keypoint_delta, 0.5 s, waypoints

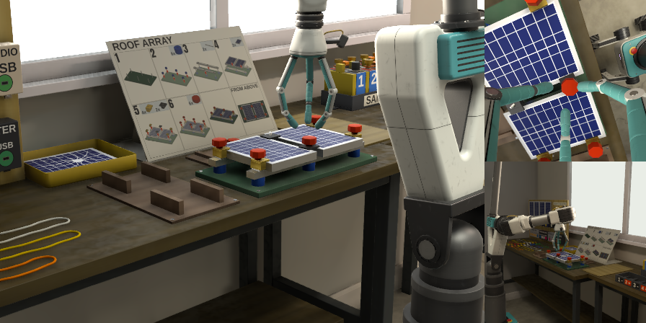R 138 420 1695, 0 100 0, -15 -1 -99, 42, tips 0 -27 200, 24 14 200, -24 14 199. Base. Camera 525, 0 29 96, 100 0 0

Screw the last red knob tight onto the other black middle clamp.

R424488590460499490539500515t500500500i500500500m500500500 B500500500
